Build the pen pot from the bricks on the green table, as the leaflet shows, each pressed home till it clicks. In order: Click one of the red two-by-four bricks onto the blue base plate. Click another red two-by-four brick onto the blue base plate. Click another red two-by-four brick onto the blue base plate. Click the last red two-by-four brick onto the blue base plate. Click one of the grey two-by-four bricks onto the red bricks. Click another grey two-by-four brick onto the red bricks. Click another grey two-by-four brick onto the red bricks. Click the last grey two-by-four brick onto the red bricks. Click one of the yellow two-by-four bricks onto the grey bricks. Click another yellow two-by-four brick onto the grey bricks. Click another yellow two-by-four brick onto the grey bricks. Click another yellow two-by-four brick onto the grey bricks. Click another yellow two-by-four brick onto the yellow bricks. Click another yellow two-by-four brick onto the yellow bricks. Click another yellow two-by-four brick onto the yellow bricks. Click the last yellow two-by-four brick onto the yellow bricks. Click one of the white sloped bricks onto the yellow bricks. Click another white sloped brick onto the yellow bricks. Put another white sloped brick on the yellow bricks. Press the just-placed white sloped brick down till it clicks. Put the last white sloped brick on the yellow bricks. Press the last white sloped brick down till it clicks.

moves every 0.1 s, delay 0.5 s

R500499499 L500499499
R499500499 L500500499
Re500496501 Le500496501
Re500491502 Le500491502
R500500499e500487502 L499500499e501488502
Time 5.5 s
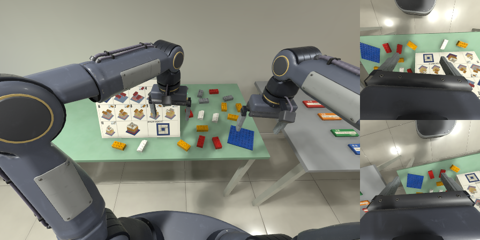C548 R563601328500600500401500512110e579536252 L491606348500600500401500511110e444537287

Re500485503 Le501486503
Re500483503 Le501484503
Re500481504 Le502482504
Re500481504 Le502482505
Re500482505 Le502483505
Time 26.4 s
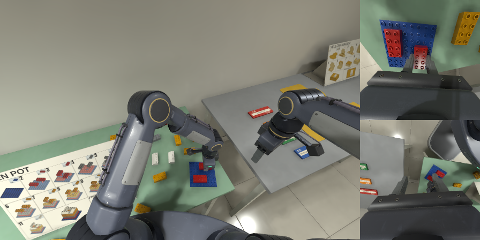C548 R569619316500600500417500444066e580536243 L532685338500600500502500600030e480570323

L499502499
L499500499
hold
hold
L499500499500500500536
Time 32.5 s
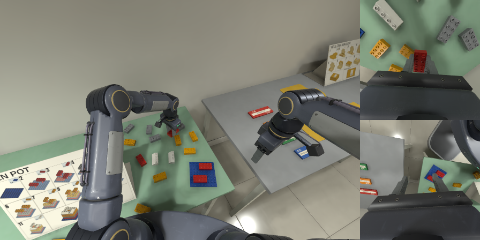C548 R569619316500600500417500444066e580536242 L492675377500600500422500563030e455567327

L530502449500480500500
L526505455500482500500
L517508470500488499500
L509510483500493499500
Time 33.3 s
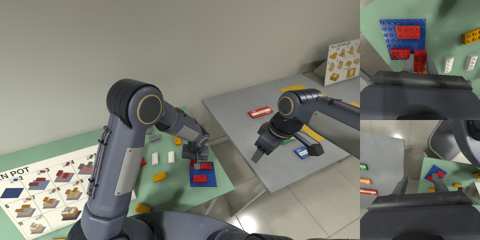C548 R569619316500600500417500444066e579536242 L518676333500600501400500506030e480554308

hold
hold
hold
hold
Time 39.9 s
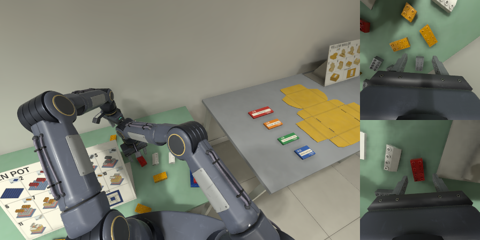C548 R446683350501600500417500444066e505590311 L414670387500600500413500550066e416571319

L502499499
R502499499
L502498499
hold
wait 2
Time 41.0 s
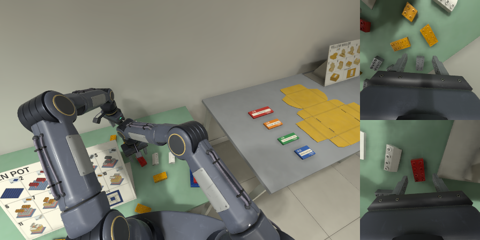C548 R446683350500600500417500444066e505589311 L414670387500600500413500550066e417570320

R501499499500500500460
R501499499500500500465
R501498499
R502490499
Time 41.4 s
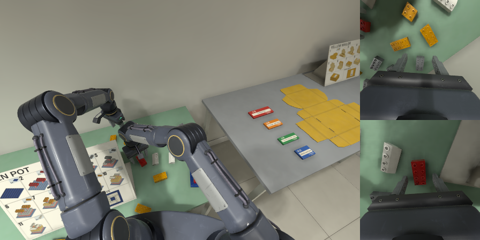C548 R447688350500600500420500440056e505592312 L414670387500600500413500550066e417570319

R506480498500501500500
R522473494500505500500
R541473490500508500500
R554481487500511500500
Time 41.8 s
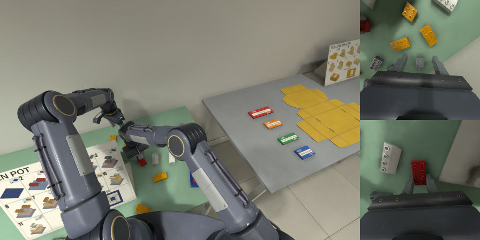C548 R447688350500600500420500440031e505592312 L414670387500600500413500550066e417570320

R559491485500512500500e540464498 L501499499
R561496485500513500500
R562498485500513499500
R562498485499513499500
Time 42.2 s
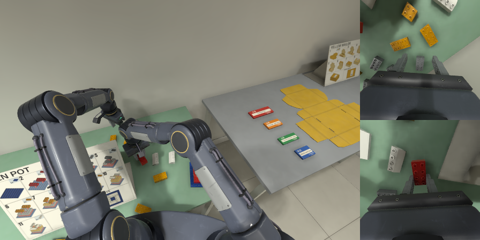C548 R453679349500600500417500444031e513579311 L414670387500600500413500550066e417570319

R562498485499513500500
R561498485500512500500
R560498485500512500500
R561498485500513500500
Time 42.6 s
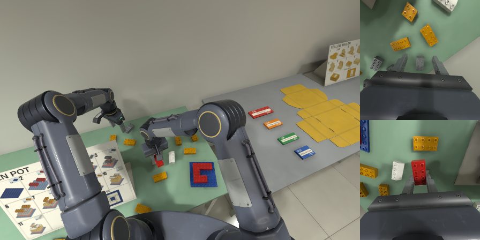C548 R478675343499600501408500460031e529564309 L414670387500600500413500550066e416570320

R560499485500513499500
R556502486499511499500
R550505488499510500500
R534509492500507500500
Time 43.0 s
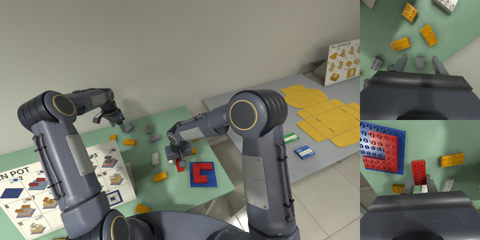C548 R505675336500600500402500478031e545554303 L414670387500600500413500550066e416571320

R517510495
R506506497500501499500
hold
hold
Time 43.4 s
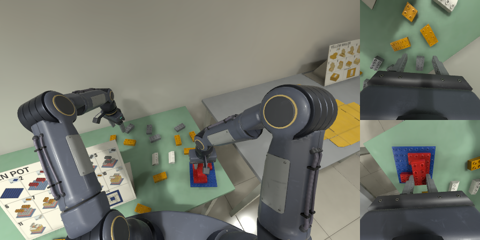C548 R529675330500600500400500496031e557550298 L414670387500600500413500550066e416571320

hold
hold
hold
hold
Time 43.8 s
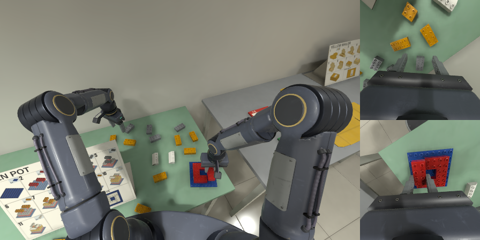C548 R536679328500600500400500501031e558550299 L414670387500600500413500550066e416571320

R500500499
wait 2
R502504499
R502508498
R502510498
R501509499
R500508500
R499507501
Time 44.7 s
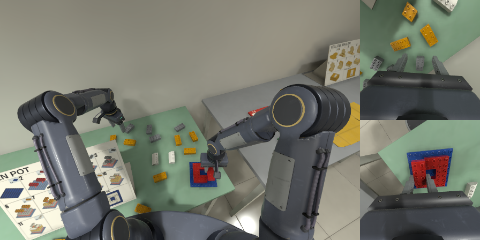C548 R536679328500600500400500501031e558551300 L414670387500600500413500550066e416571320

R499506501
R500506499
R501506498
R501508497501500500500
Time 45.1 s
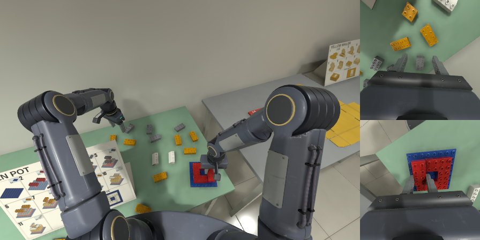C548 R536683328500600500400500501031e556553303 L414670387500600500413500550066e416571320

R501510495502500500500
R501510493502500500500
R501511492502500500500
R501511491501500500500
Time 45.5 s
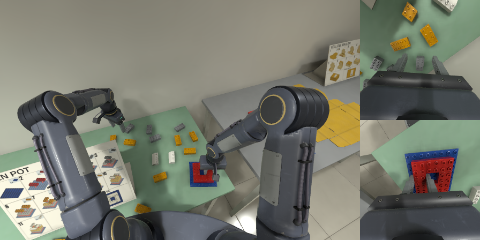C548 R536685329500600500400500501031e555555305 L414670387500600500413500550066e416571320

R501512491501500500500
R501511493
R501506496
R501502499497500500500
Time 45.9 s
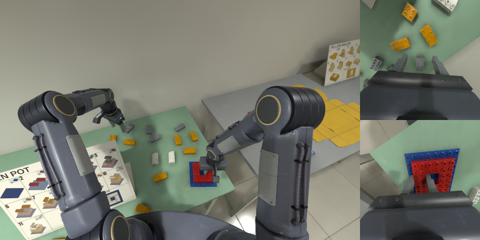C548 R536686329500600504400500501031e552554304 L414670387500600500413500550066e416571320

R501501500
hold
hold
hold
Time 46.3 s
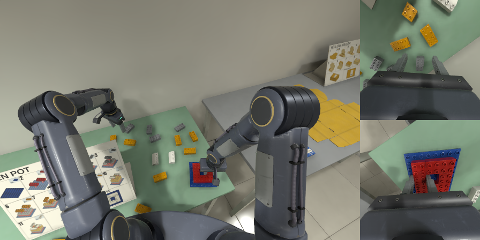C548 R536686329500600507400500501031e550554303 L414670387500600500413500550066e416571320

R501500498498500500536 L505503509
L510508520
R501500499 L514517529
L515525534
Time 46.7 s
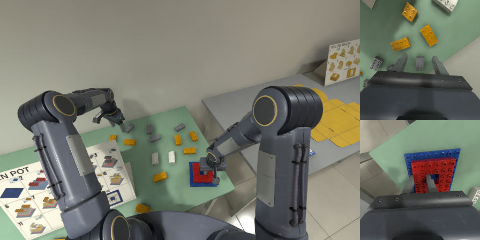C548 R536686329500600506400500501031e551554304 L414670387500600500413500550066e416571320

R500498499 L511525524
R500495498 L506518510
R500488498499500500500 L502509503
R503481497498502500500e518491490
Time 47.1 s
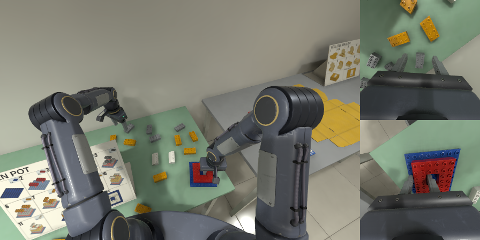C548 R536686329500600504400500501052e552554304 L417674395500600499413500550066e419578326

R513478490499511500500
R525478482499521500500
R531483477499527501500
R536489474499530501500
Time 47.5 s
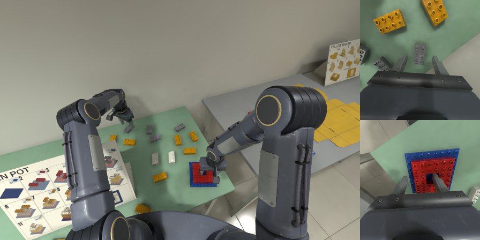C548 R536684328500600503400500501067e553553302 L421682402500600499413500550066e423588332

R537493473499532500500
R535494474499531500500
R535494474500531500500
R534494475500530500500
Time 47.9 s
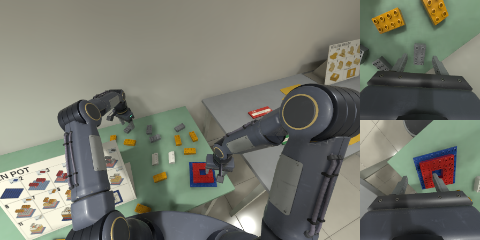C548 R545675322500600502404500527067e561546292 L421683402500600500413500550066e422588332

R533494476499528500500
R528495480499524500500
R520497485500518500500
R512498491500511499500
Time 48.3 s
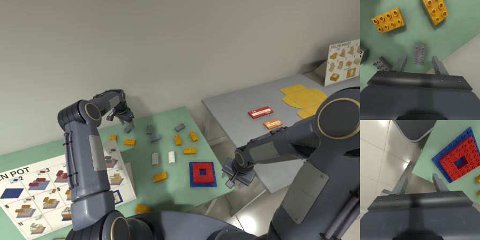C548 R560672311500600501427499568067e568541282 L420682402500600500413500550066e422588332

R506499495
R502499498500501500500
hold
hold
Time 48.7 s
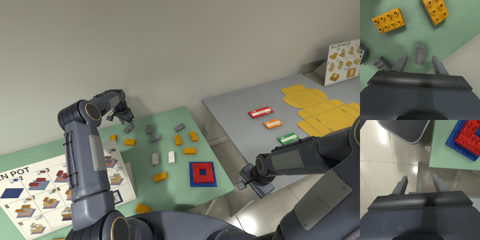C548 R571670302499600500456499590067e573539274 L420682402500600500413500550066e422588332

L501509499500500500460
L502517499500500500460
L502513498500500500460
hold
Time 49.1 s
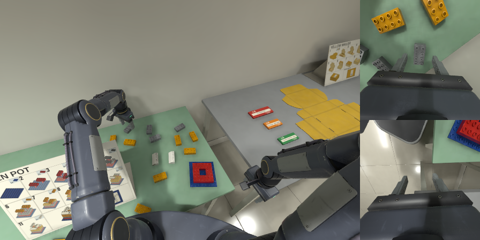C548 R573670301500600500460500592067e573538273 L420682402500600500413500550066e422588332

R500500499 L500499499501500500460
L500499499501500500460
L500499499500500500500
L500498499
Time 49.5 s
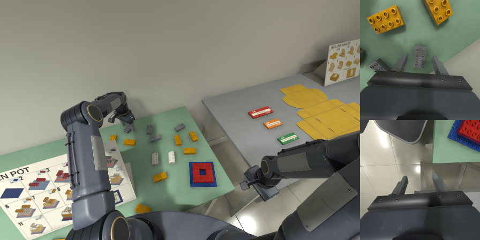C548 R573670301500600500460500592067e573538273 L421688402500600499413500550055e423591333

L502489499
L506478495
L520472484500497500500
L535474473500494500500
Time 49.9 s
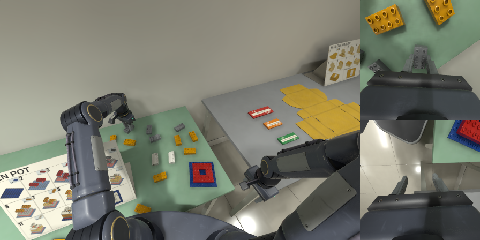C548 R573670301500600500460500592067e573539273 L421687402500600500413500550031e422591333

L546482465500493500500
L550491461500493500500
L552496459499493500500
L551497460499492500500e519477489
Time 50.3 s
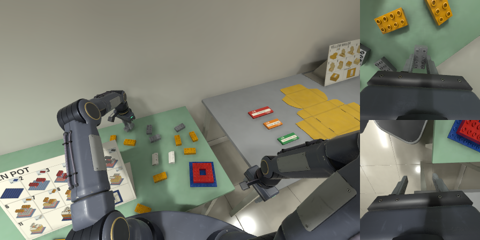C548 R573670301500600500460500592067e573539273 L425680399500600500413500548030e423583330

L550498461500492499500
L552498460500493499500
L552497459499493500500
L551497460499492500500
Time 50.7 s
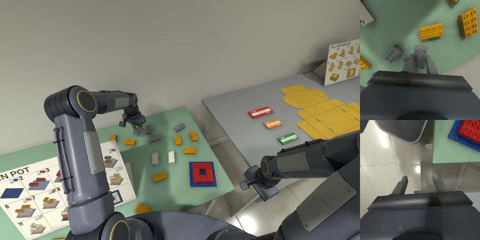C548 R573670301500600500460500592067e573539273 L446675383500600500408499539030e431567324

L550498461500492500500
L550498461500492500500
L552497460500492499500
L551497460500493499500
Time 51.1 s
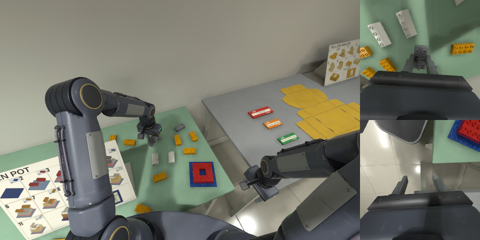C548 R573670301500600500460500592067e573539273 L468674366500600500404500528030e442558319

L551498459500493500500
L550499461499492500500
L548501462499493500500
L541505467500494499500
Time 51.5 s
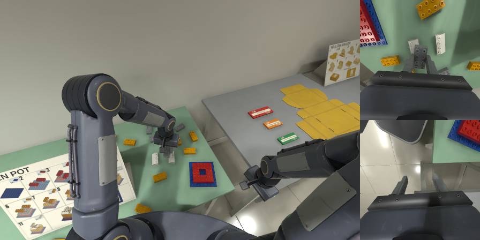C548 R573670301500600500460500592067e573539273 L490674349500600501401500516030e457553314

L527508478500496499500
L515510488500498499500
L505506495
L501502498
